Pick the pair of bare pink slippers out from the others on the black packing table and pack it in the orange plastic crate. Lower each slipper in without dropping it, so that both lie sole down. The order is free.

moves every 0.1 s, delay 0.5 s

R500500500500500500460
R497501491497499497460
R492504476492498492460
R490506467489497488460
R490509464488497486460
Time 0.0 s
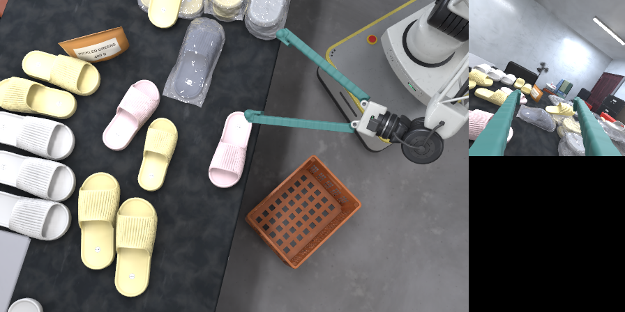C579 R523760356413518545536461585190e667662394

R492510465487497486460
R494512466486497485460
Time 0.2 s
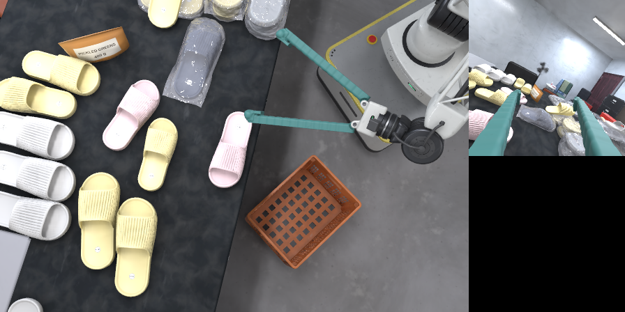C579 R523760356413517545536461585190e667662394

R495512469487497485461
R494513470487498486500
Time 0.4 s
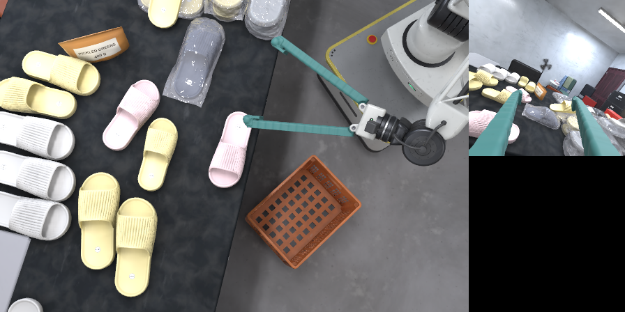C579 R521761350414527543533465588176e668661395

R493515471486498486500
R493516472486498485500
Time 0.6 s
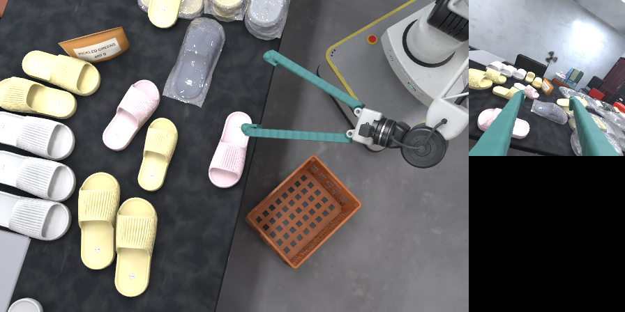C579 R519763342417538540529469591159e668661396

R493518474487498485500
R492523475487499485500
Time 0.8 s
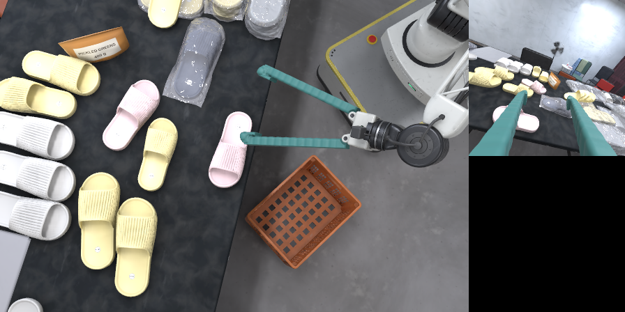C579 R518766335421551535525475594141e667661397

R491525479487499486500
R490528482487500486500
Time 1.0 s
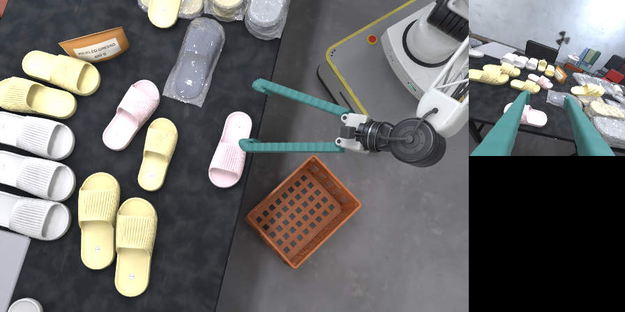C579 R517769329427561530522481595123e665661397

R490532485487501485500
R489536489488502485500
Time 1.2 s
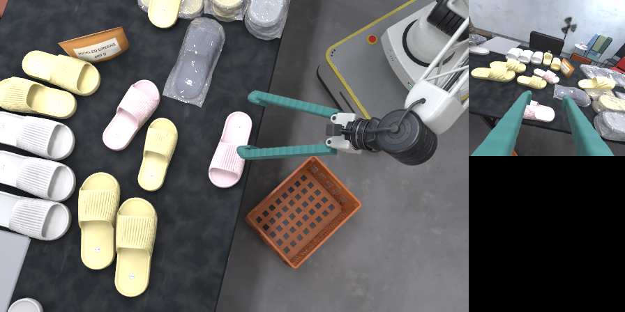C579 R515772323434571523520487597115e662662397

R488536493490502487500
R488535495492501489500
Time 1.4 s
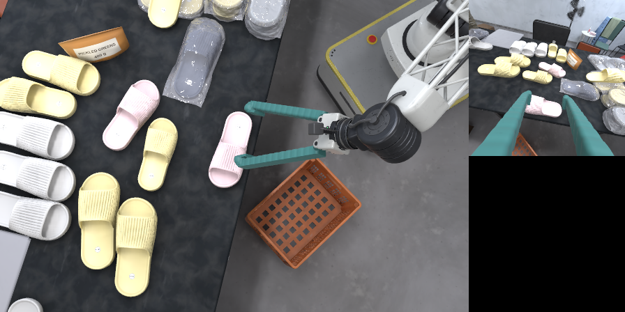C579 R514777318442579517519494598115e658663396

R491526498495501493500
hold
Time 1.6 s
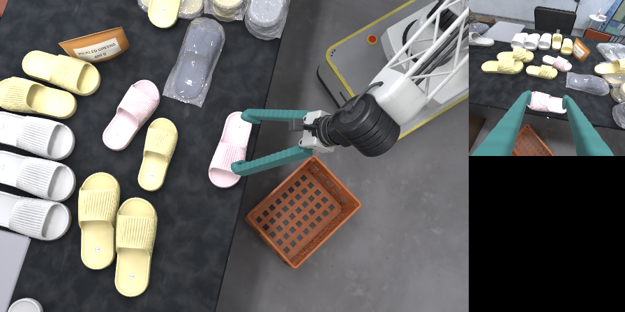C579 R512783315450586510520500598115e653664395

R500502500499500500500
hold
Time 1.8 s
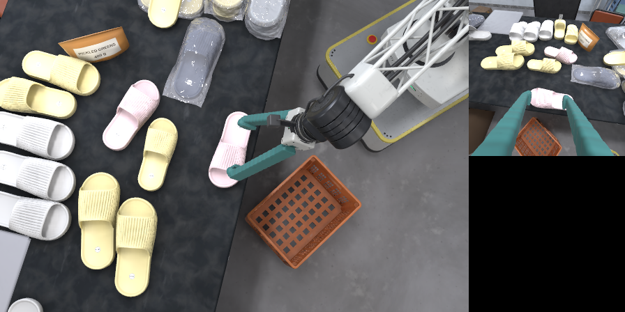C579 R510789313458590505521504598115e646667394

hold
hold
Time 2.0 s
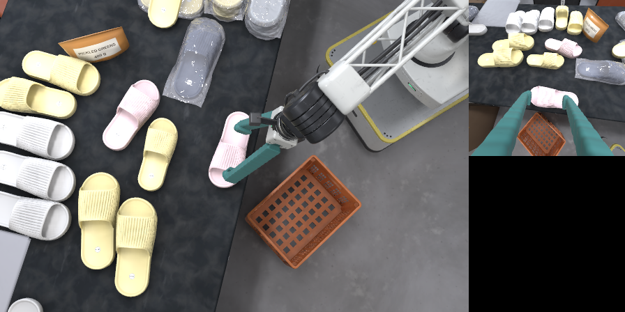C579 R507796312466594501523508597115e639669392

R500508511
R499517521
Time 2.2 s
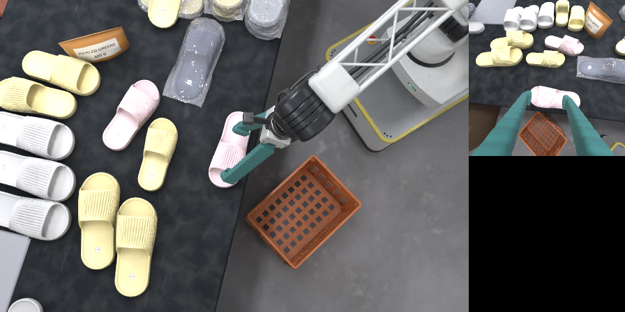C579 R506799312468595499524509597115e637670392

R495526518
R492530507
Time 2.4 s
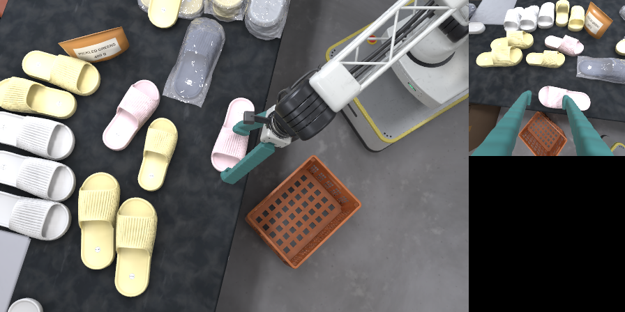C579 R506799312468595499524509597115e637670392

R490534501
R488537499
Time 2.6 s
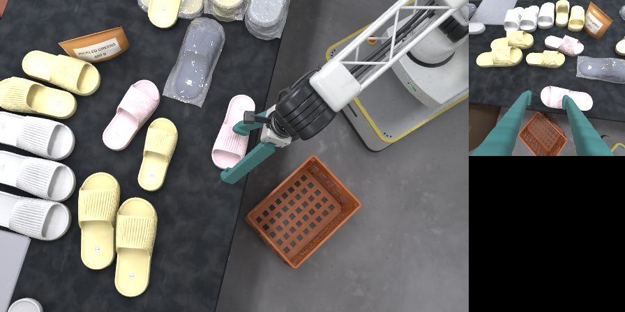C579 R506799312468595499524509597115e637670392

R499499500499500501500
R499498501
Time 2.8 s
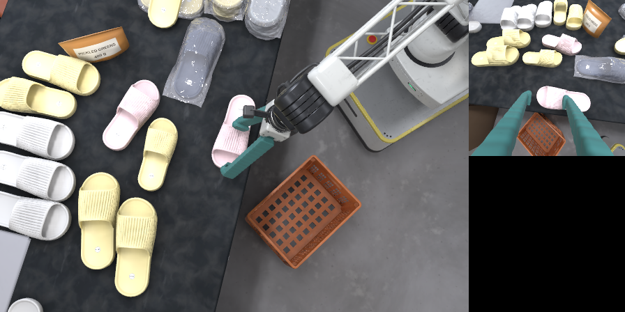C579 R506804317468595499524510597115e638669394

R500498500
hold
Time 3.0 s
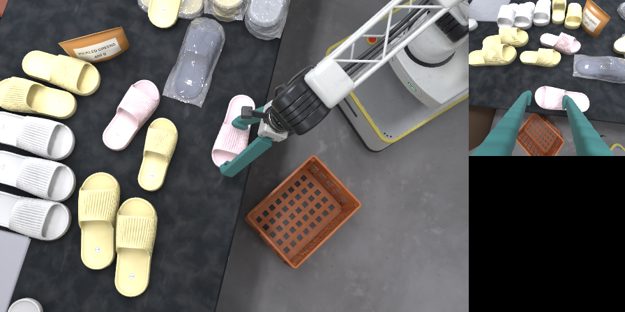C579 R505806318469595502525506597115e636670393

hold
R503500509497499501500
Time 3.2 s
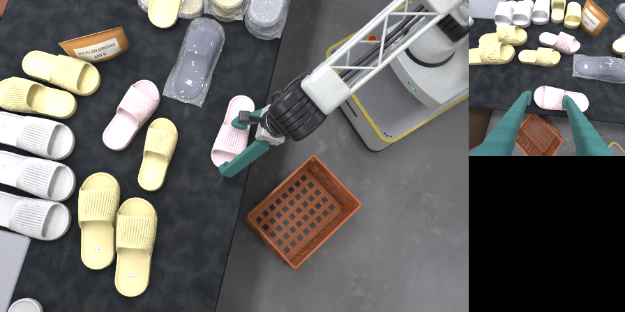C579 R505807318470595504525504597115e634671391

R504502518495498501500
R501510519495498501500
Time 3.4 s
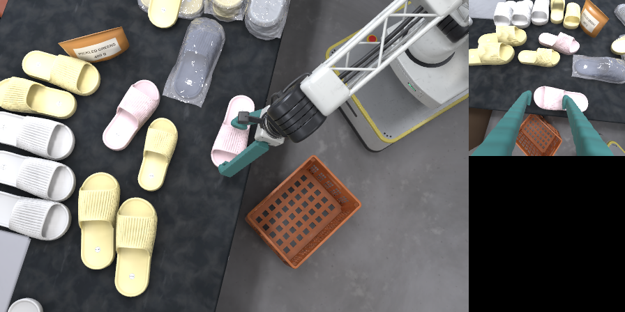C579 R505806318469595504526504597115e634672391

R496519511
R494522504
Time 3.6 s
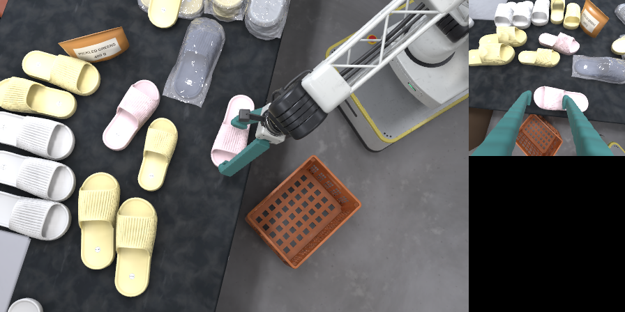C579 R505806318469595503525505597115e635671392

R494518501500500500500
R496510500
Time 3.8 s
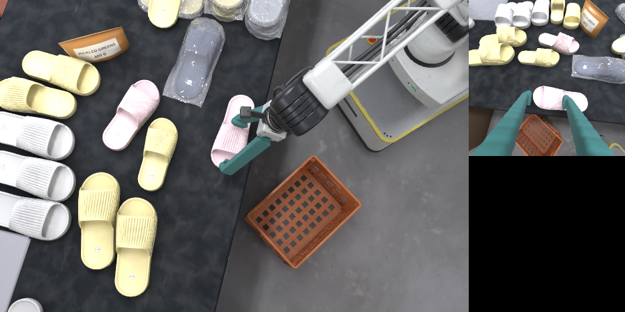C579 R505806321468595501525507597115e636670393

hold
hold
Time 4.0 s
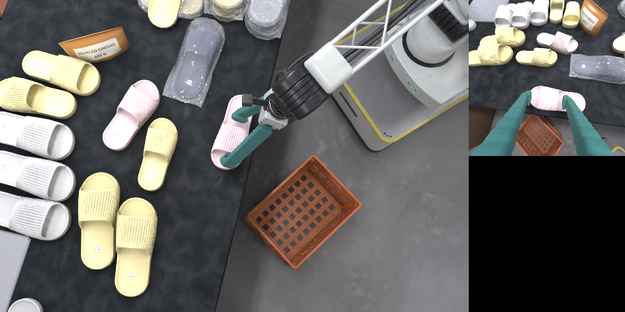C579 R505809324468595498523510597115e638668398

hold
R500500500500500500460
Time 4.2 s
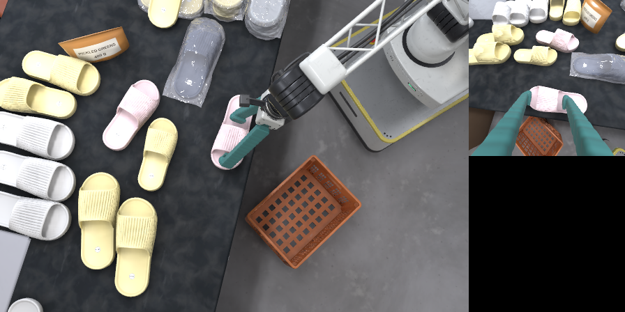C579 R504813325468595497523511597115e637669398

R500500500500500500460
R500500500500500500460
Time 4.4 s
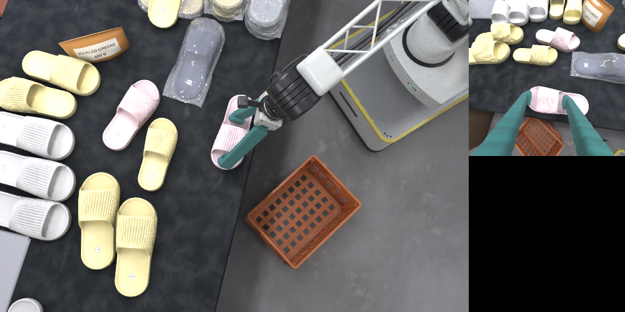C579 R503815325468595497523511597115e635669397

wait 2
R500500500500500500460
R500500500500500500460
R500500500500500500460
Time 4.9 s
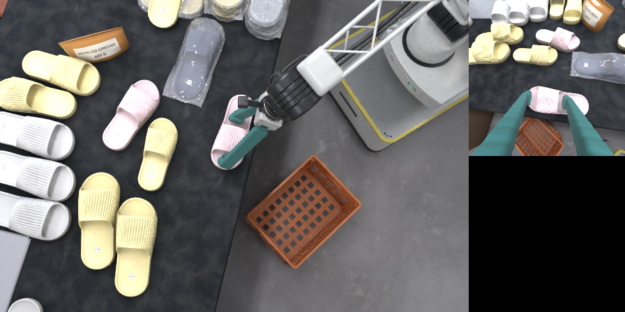C579 R503815325468595497523511597115e635669397

R500499500500500500460
R500500500500500500460
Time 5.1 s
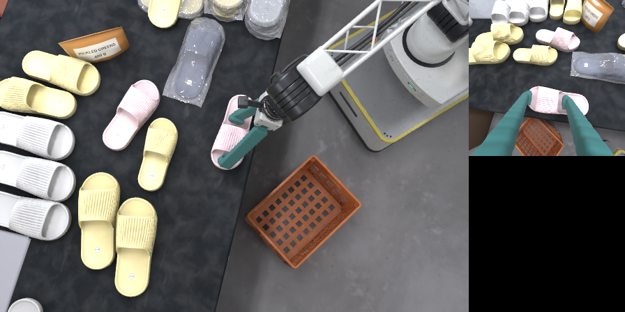C579 R503815325468595497523511597113e635669397

R500500500500500500490
R500500501500500500490
